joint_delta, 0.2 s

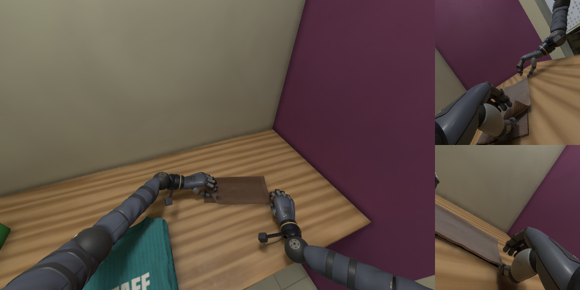R joints 16 47 -66 97 -61 -53 119, 529 -236 34, 68 2 -73, 73 -6 68, 22, tips 15 28 124, 21 66 125, 4 66 125, -12 66 121, -28 68 110. L joints 38 17 -45 48 118 -60 -93, 569 29 36, 1 -58 -82, -21 80 -57, 22, tips 15 -28 124, 21 -66 125, 4 -65 125, -13 -66 122, -28 -68 109. Torso joints 783. Base. Head 0 41. Camera 135 0 703, 75 0 -66, 0 -100 0

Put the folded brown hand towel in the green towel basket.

R480520502526496488502499t500499500i500500500m500500500r499500500l500500500 L496514507505503488497500t500501501i500500500m500500501r501500500l500500500 B500500500
